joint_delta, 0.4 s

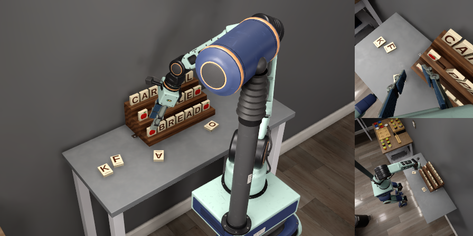R joints 56 32 62 122 -28 28 -39, 503 35 134, 28 25 -93, 85 -52 11, 53. Torso joints 383. Base. Camera -667 789 1245, 63 -47 -62, -59 -80 0

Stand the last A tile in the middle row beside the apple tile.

R295491434479334671424500 B500500500
